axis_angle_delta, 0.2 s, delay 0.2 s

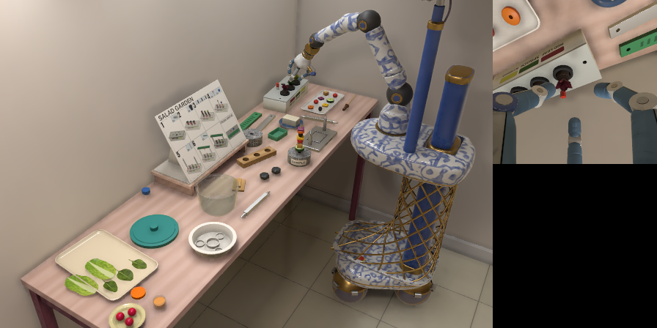R 631 -104 1061, 48 -7 -87, 71 62 35, 55, tips 0 -36 147, 31 18 146, -31 18 147. Base. Camera -441 2019 2074, 45 -70 -55, -84 -54 0

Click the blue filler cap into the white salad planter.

position: -8.7 7.6 0.0; rotation: -0.45 0.44 0.78 22.3; thumb: 0.0 0.0 0.0; index: -0.1 -0.1 0.0; middle: 0.0 0.0 0.0
base: 0.0 0.0 0.0
